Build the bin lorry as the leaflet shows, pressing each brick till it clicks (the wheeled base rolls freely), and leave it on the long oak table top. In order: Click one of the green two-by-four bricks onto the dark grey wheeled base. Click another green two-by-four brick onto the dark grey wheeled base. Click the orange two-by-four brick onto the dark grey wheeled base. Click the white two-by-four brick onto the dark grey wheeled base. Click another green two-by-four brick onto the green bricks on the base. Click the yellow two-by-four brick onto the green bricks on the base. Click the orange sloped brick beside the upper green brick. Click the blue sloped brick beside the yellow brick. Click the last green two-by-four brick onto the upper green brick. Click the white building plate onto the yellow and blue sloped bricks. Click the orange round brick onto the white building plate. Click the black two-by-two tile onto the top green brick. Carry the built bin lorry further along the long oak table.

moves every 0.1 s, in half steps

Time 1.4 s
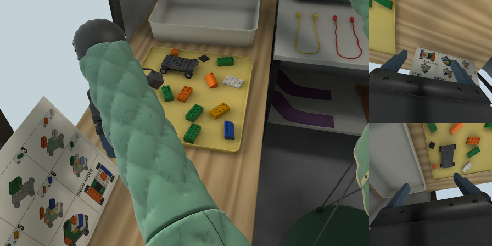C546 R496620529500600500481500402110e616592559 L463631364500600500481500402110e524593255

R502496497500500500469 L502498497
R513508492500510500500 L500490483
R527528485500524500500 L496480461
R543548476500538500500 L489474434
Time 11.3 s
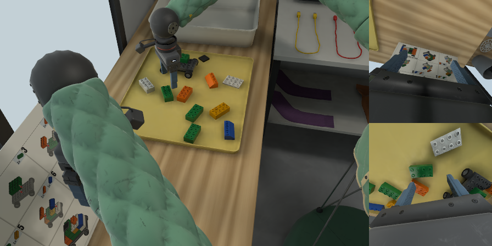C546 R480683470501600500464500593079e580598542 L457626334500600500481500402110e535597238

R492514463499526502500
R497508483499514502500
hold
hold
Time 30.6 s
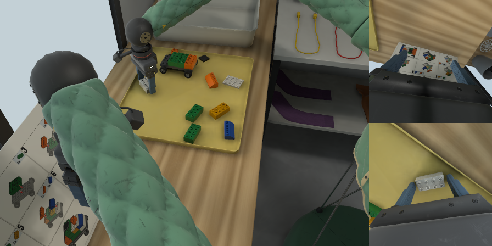C546 R460692477500600500447500585079e569605536 L457626334500600500481500402110e535597238

hold
hold
hold
R502498501
hold
R503498502
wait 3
R502498501500500500471
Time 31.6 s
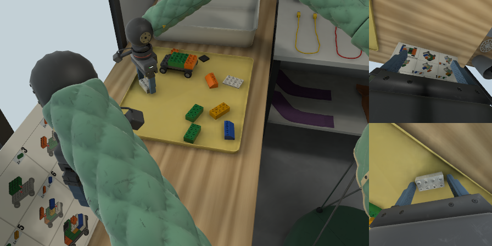C546 R460692477500600500447500585079e569605536 L457626334500600500481500402110e535597238

hold
hold
hold
hold
hold
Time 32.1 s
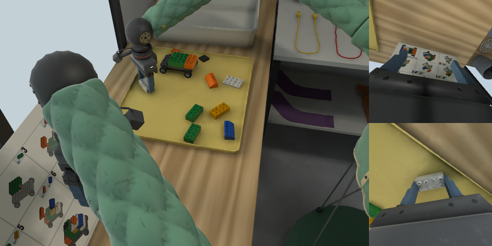C546 R460692477500600500447500585062e569605536 L457626334500600500481500402110e535597238

R504484505500504500500
R510462514500512500500
R521444534499526502500
R535438558499546502500e539478524
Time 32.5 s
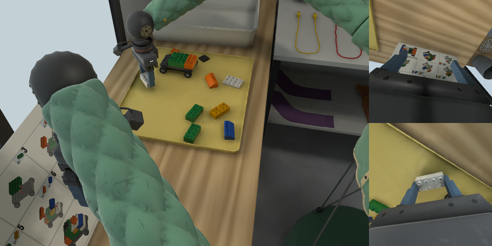C546 R462686481500600500456500590062e573602538 L457626334500600500481500402110e535597238

R546444575500560500500e548476528
R549452584501568498500e553482532
R549464584501568498500e551492532
R547474581500564500500e547496530
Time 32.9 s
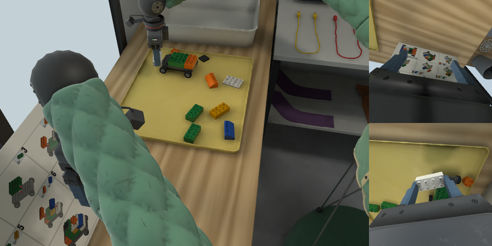C546 R470677495500600500496500600062e587597547 L457626334500600500481500402110e535597238

R538488565500552500500e536500522
R527502543500536500500
R514508522501518498500
R507506507501508498500
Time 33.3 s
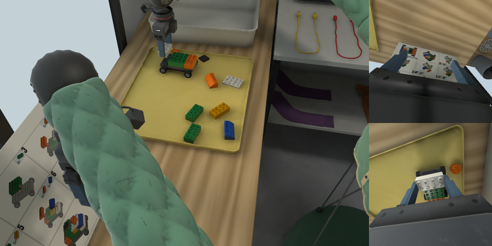C546 R477676508500600500530500596062e594597551 L457626334500600500481500402110e535597238

R503500499
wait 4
R501496498
hold
hold
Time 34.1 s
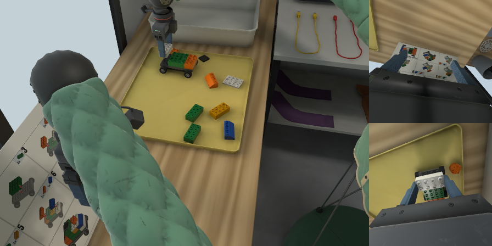C546 R477676508500600500531500595062e594597551 L457626335500600500481500402110e535597238

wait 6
R502506497
R501516496
R502522497
R506522499
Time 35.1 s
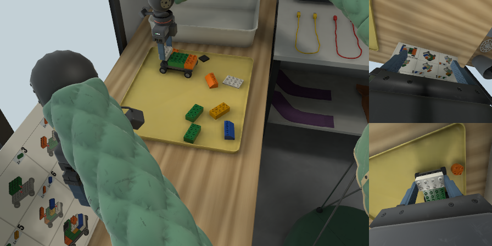C546 R477680507500600500531500595062e593598551 L457626334500600500481500402110e535597238

R506518499
R504510501
R503506499
R501504498e487518498
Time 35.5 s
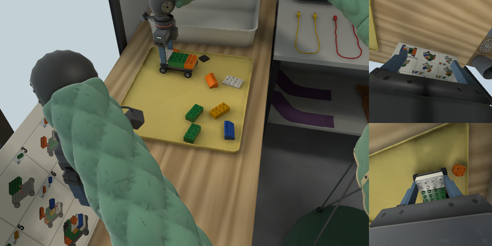C546 R478683507500600500531500595062e593600552 L457626335500600500481500402110e535597238

Re487526501
R501500496
R501504496499500502500e484522499
R502510497
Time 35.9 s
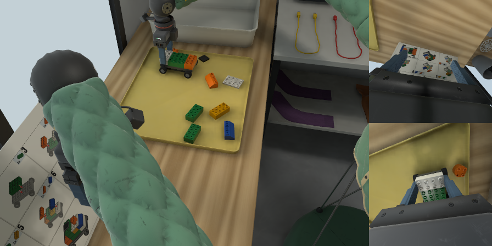C546 R477683507500600500531500595062e593603553 L457626335500600500481500402110e535597238

R503518499
R501526498
R501526498
R501522498
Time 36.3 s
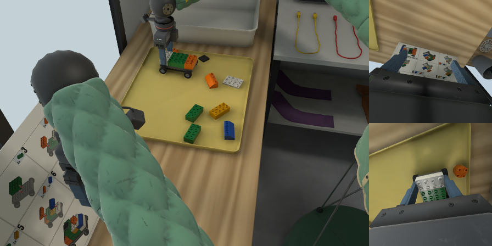C546 R477684507499600500531500595062e593604553 L457626334500600500481500402110e535597238

hold
hold
hold
R504508498500500500506
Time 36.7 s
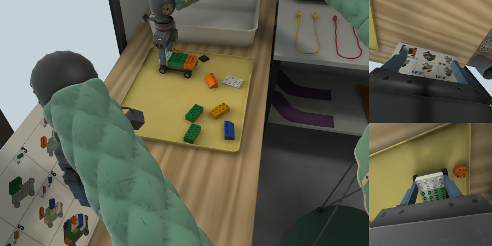C546 R477684507500600500531500595062e593604553 L457626334500600500481500402110e534597238

R504498498500500500513
R503496499
hold
R504492498
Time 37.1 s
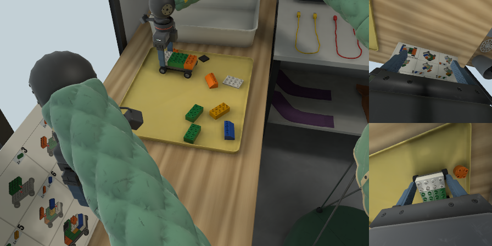C546 R477685507500600500530500595075e593604553 L457626335500600500481500402110e535597238

R504488498500500500504
R502468497
R505450489
R518456456500504500500e490476486
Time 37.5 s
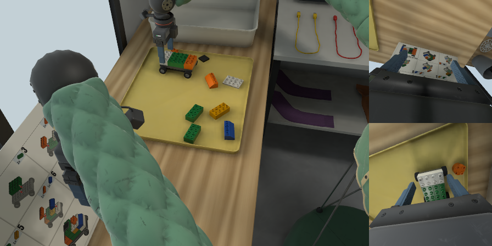C546 R477679506500600500530500595079e594602553 L457626335500600500481500402110e535597238

R533474421500508500500
R539490398500510500500
R539500398500512500500
R539508398500512500500
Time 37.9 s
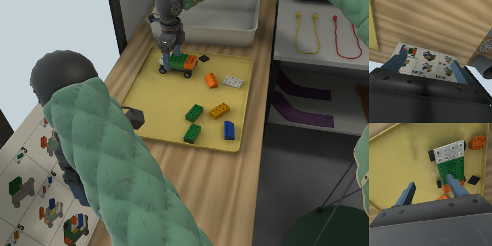C546 R485676487499600500537500593079e593598550 L457626334500600500481500402110e535597238

R539510401500510500500e463486472
R539512401498510499500e460486470
R540512399498510499500e457488468
R539514398500510500500e453492465
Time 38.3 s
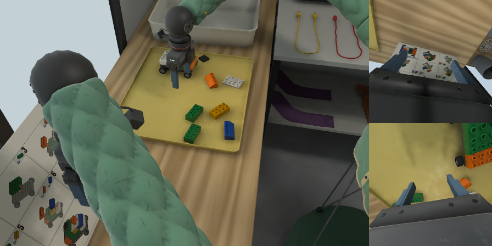C546 R493679465500600500544500590079e587594545 L457626334500600500481500402110e535597238

R538514402500510500500e451492462
R536516406498510499500e450492460
R532516418498510499500
R527516436499508502500
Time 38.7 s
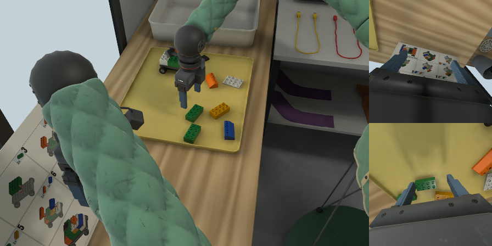C546 R500683446500600501551499586079e578591538 L457626334500600500481500402110e535597238

R518510459499504502500
R511504481
hold
hold
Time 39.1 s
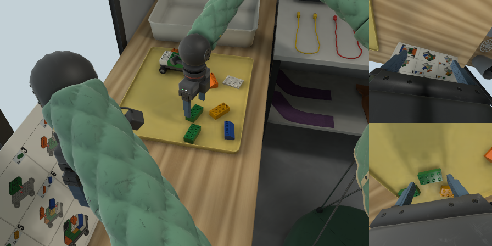C546 R502685440500600500553500585079e576590536 L457626334500600500481500402110e535597238

hold
hold
hold
R501498503
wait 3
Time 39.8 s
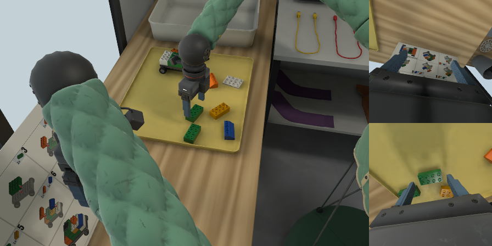C546 R502685440500600500553500585079e576591536 L457626334500600500481500402110e535597238

R501506503500502500500
R498516503500504500500
R498524503500504500500
R499524502
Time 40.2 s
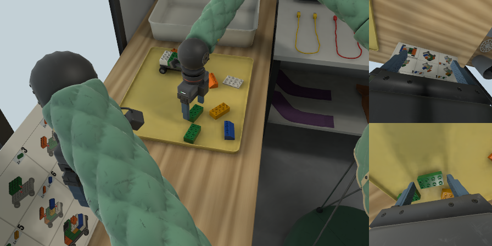C546 R502688440500600500554500584079e575592536 L457626334500600500481500402110e535597238

R502520501
R503516502
R503508502
hold
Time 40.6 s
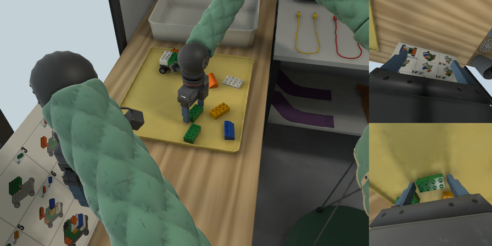C546 R502692441500600500554500584079e574594536 L457626334500600500481500402110e535597238

hold
R502498501500500500471
hold
hold
hold
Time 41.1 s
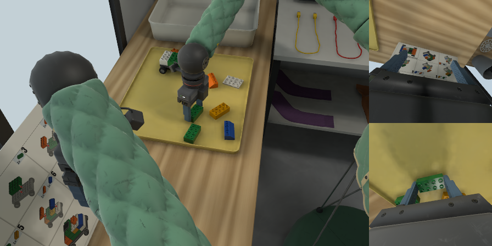C546 R501692441500600500554500584062e573594535 L457626334500600500481500402110e535597238

R503492502
R500472510e504492501
R499448523500498500500e517486507
R494442554500492500500e533492523
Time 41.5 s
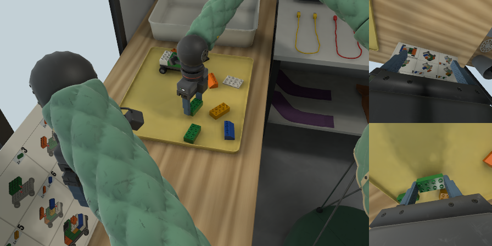C546 R501685444500600500553500585062e576592537 L457626334500600500481500402110e535597238

R490446585500488500500
R486460605500488500500
R484468608500488500500
R483476610500486500500e544522538
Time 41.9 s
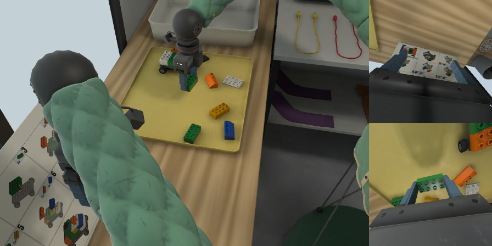C546 R497678466500600500545500589062e588593546 L457626334500600500481500402110e535597238

R485480611500486500500e541520533
R486486609500488500500e536524529
R486488609502488501500e532522524
R486492605502486501500e525522520
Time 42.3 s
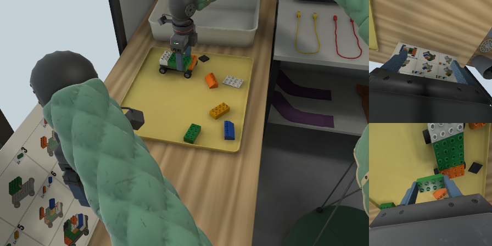C546 R494675489500600500536500593062e599597554 L457626334500600500481500402110e535597238

R487494593500488500500e514522515
R490498571500492500500e506518509
R494502544502494501500
R498500520
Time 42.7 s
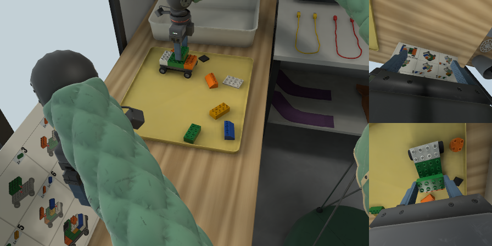C546 R491676502500600500530500595062e604601557 L457626335500600500481500402110e535597238

hold
R501496498
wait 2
R503498499
hold
R502498497
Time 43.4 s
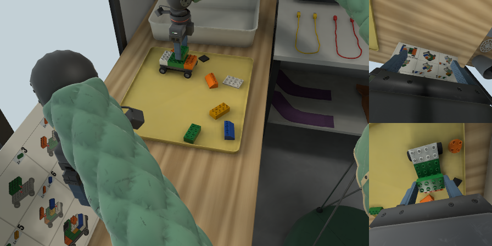C546 R491676503500600500530500595062e605601558 L457626335500600500481500402110e535597238

hold
hold
R503496499
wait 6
R500502500500502500500
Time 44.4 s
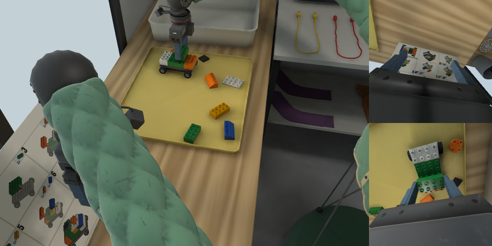C546 R491676502500600500530500595062e604601558 L457626335500600500481500402110e535597238

R498506499500504500500
R498508499
R501506498
R503506499
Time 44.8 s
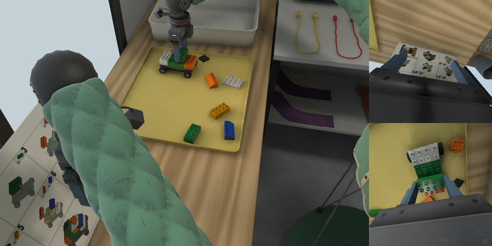C546 R491678502500600500532500595062e604602557 L457626335500600500481500402110e535597238

R503504499
R503500502
R502500504
R502506504
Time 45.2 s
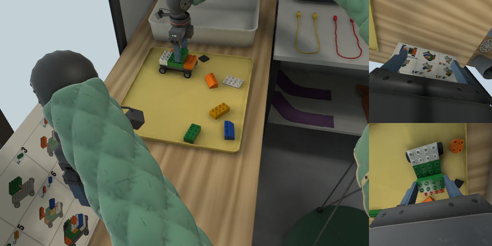C546 R491678503500600500532500595062e604602558 L457626334500600500481500402110e535597238

R502512501
R503518499
R503526499
R503526499
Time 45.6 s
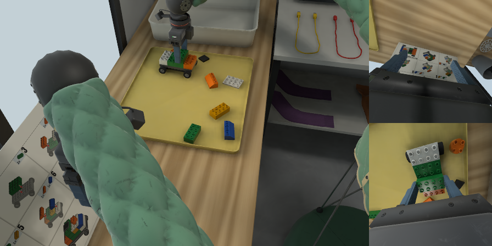C546 R491679503500600500532500595062e603603558 L457626334500600500481500402110e535597238

hold
hold
hold
R504522501
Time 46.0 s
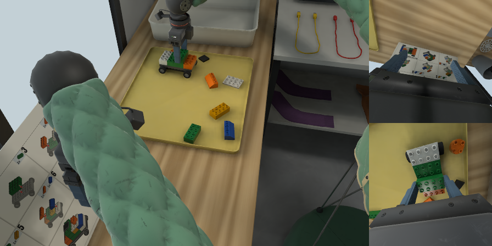C546 R491679503500600500532500595062e603603558 L457626334500600500481500402110e534597238

hold
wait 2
R504510501498500499506
R504500501498500499513
R504498501
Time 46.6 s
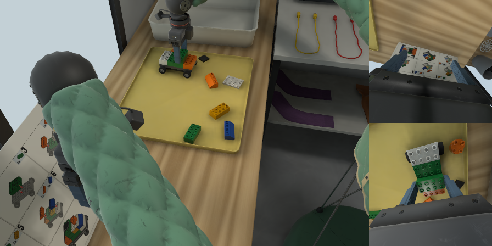C546 R491680503500600500532500595075e603603558 L457627334500600500481500402110e535597238

R503494499500500500500
hold
R504488498500500500504
R504470498e488488492
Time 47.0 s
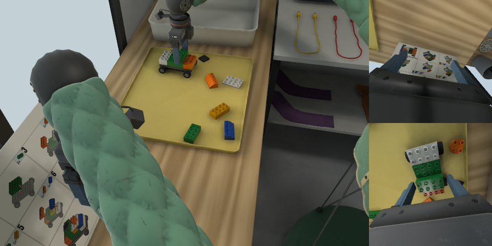C546 R491679503500600500532500595079e604603558 L457626335500600500481500402110e535597238

R506450492500502500500e492478490
R520458460500510500500
R541484426500520500500
R550500410500524500500
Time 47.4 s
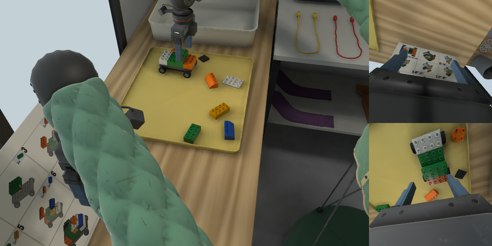C546 R494673497500600500537500593079e605599557 L457626335500600500481500402110e535597238

R552508407500524500500e477484484
R550514406500524500500e472482481
R550516406500524500500e467482477
R550516410500524500500
